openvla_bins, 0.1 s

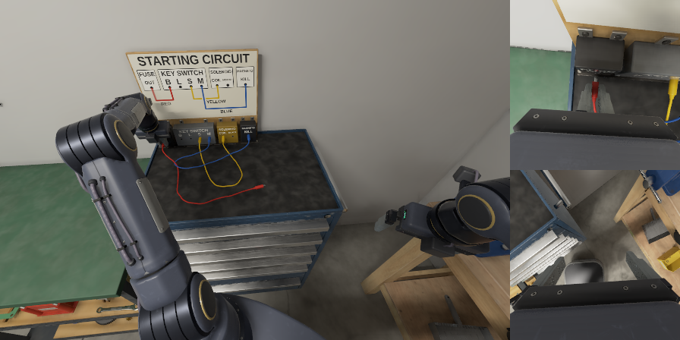R 332 143 438, 15 45 88, 91 30 -30, 110. L -371 -108 824, -4 38 92, 100 -6 7, 11. Base. Head 25 45. Camera 559, 0 -71 -71

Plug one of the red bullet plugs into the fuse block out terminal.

128 128 128 128 128 128 255 128 126 130 128 128 128 0 128 128 128 128 128
